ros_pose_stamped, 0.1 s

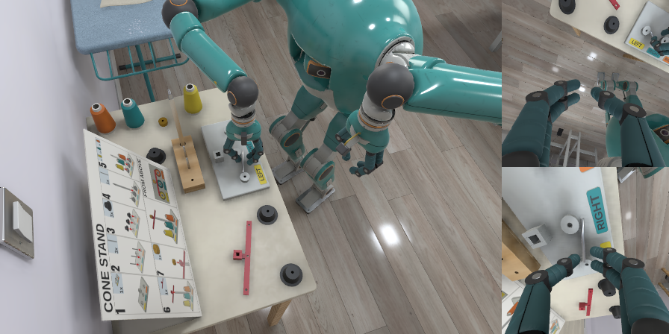R 457 93 64, 9 14 -99, -82 58 1, 14, tips 0 -16 146, 12 15 147, -12 15 146. L 351 338 274, 0 0 -100, 0 -100 0, 15, tips 0 17 146, 12 -15 147, -12 -15 147. Base. Camera 784 523 964, -31 -38 -87, -79 61 2
right_pose: {position: {x: 0.4574, y: 0.0926, z: 0.0642}, orientation: {x: -0.459, y: 0.885, z: 0.041, w: 0.072}}
right_gripper: {position: 0.0140}
right_thumb: {thumb_x: 0.0000, thumb_y: -0.0161, thumb_z: 0.1457}
right_index: {index_x: 0.0115, index_y: 0.0148, index_z: 0.1466}
right_middle: {middle_x: -0.0115, middle_y: 0.0151, middle_z: 0.1463}
left_pose: {position: {x: 0.3512, y: 0.3380, z: 0.2742}, orientation: {x: 1.000, y: 0.001, z: 0.000, w: 0.000}}
left_gripper: {position: 0.0152}
left_thumb: {thumb_x: 0.0000, thumb_y: 0.0168, thumb_z: 0.1459}
left_index: {index_x: 0.0115, index_y: -0.0155, index_z: 0.1467}
left_middle: {middle_x: -0.0115, middle_y: -0.0155, middle_z: 0.1467}
base: {forward: 0.0000, left: 0.0000, turn_left: 0.000}

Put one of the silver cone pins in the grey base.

right_pose: {position: {x: 0.4582, y: 0.0931, z: 0.0602}, orientation: {x: -0.458, y: 0.885, z: 0.041, w: 0.072}}
right_gripper: {position: 0.0139}
right_thumb: {thumb_x: 0.0000, thumb_y: -0.0160, thumb_z: 0.1453}
right_index: {index_x: 0.0115, index_y: 0.0148, index_z: 0.1465}
right_middle: {middle_x: -0.0115, middle_y: 0.0144, middle_z: 0.1463}
left_pose: {position: {x: 0.3512, y: 0.3381, z: 0.2740}, orientation: {x: 1.000, y: 0.001, z: 0.000, w: 0.000}}
left_gripper: {position: 0.0154}
left_thumb: {thumb_x: 0.0000, thumb_y: 0.0170, thumb_z: 0.1454}
left_index: {index_x: 0.0115, index_y: -0.0158, index_z: 0.1468}
left_middle: {middle_x: -0.0115, middle_y: -0.0158, middle_z: 0.1468}
base: {forward: 0.0001, left: 0.0000, turn_left: 0.000}
